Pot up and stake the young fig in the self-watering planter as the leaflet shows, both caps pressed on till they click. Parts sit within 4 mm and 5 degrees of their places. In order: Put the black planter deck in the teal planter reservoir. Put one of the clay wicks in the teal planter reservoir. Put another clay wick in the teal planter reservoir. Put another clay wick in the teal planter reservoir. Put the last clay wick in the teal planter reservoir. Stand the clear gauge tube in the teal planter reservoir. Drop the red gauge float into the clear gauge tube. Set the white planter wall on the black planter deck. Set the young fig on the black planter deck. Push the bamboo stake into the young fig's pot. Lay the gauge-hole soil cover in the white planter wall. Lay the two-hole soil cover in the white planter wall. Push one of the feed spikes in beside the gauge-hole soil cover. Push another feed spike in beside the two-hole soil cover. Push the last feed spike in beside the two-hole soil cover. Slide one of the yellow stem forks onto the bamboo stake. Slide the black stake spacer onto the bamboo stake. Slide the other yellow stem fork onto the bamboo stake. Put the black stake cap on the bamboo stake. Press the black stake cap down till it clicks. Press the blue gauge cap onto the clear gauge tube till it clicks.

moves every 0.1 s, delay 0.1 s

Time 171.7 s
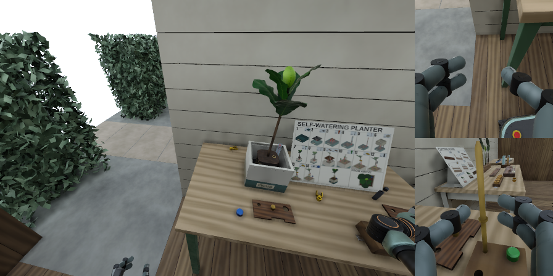C535 R704632314600502509509500400032t500475645i512524647m488524646e620607238 L439662293506563578598511483042t500530646i512471647m488471646e425605171 E500535

hold
R506500502t500502500i500497500m500497500
R513500504t500504499i500496499m500497499
R517500504t500502500i500497500m500497500
R517501503t500506499i500495499m500495499
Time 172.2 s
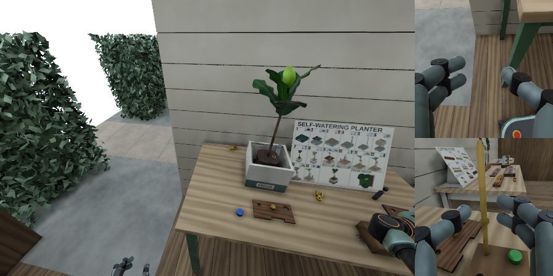C535 R707632315600502509509500400028t500477645i512522647m488522646e620607240 L439662293506563578598511483042t500530646i512471647m488471646e425605171 E500535

R515501501t500500501i500500501m500499501
R511501501t500505499i500496499m500497499
R506500500t500498501i500502501m500502501
Ri500501500
hold
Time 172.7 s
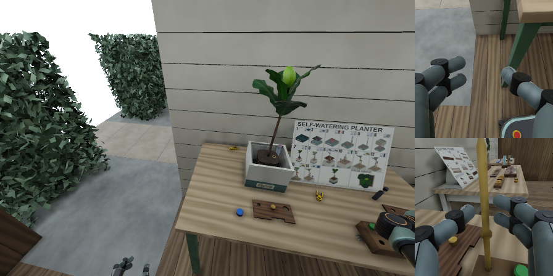C535 R714633316600502509509500400021t500481645i512519646m488519646e620607244 L439662292506563578598511483042t500530646i512471647m488471646e425605171 E500535

Ri500501500
Rt500504500i500496500m500495500
Rt500505500i500495500
Rt500505500i500495500m500494500
Rt500505500i500495500m500494500
Rt500505500i500495500m500494500
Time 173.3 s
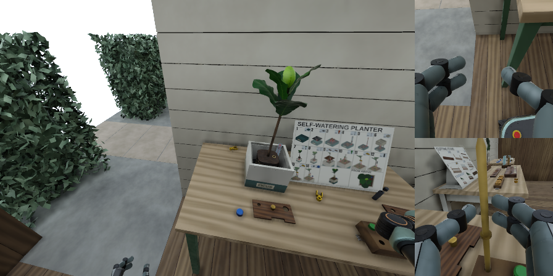C535 R714632316600502509509500400016t500483645i512516647m488516647e620607244 L439662292506563578598511483042t500530646i512471647m488471646e425605171 E500535

Rt500505500i500495500m500494500
Rt500505500i500495500m500494500
Rt500500499i500495500m500499500
Rt500504498i500497499m500495498
Rt500513494i500492496m500490495
